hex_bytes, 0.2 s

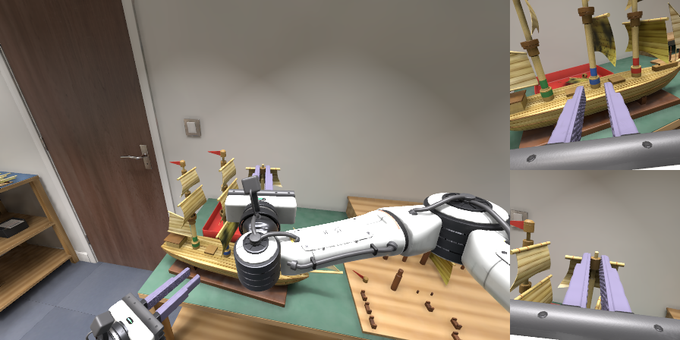R 20 203 454, 6 -8 100, 100 0 -6, 14. L -175 478 362, 54 9 84, 84 0 -54, 30. Base. Camera 623, 0 40 92, 100 0 0

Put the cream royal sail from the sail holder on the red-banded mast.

7B98007FB800800800FFF800800800800800800C4D800800800
